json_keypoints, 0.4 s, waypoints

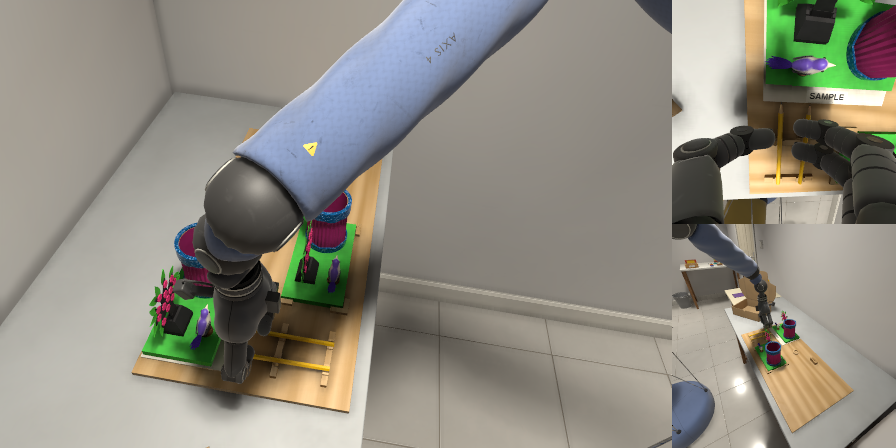R 810 132 824, 3 -9 -100, 33 -94 9, 20, tips 0 -22 159, 15 20 160, -15 20 160. Base. Camera 569 408 1469, 28 -63 -72, -88 -47 7
{"arm": {"points": [806.6, 142.7, 943.1, 803.5, 150.9, 821.8, 816.7, 113.7, 825.4], "thumb": [0.0, -22.0, 158.8], "index": [15.2, 20.1, 160.2], "middle": [-15.2, 20.3, 160.1]}, "base": [0.0, 0.0, 0.000]}

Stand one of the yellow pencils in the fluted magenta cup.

{"arm": {"points": [805.1, 143.1, 899.4, 801.9, 152.4, 778.2, 815.8, 115.1, 781.5], "thumb": [0.0, -21.3, 158.0], "index": [15.2, 20.4, 160.3], "middle": [-15.2, 20.6, 160.2]}, "base": [-0.1, 0.0, 0.000]}
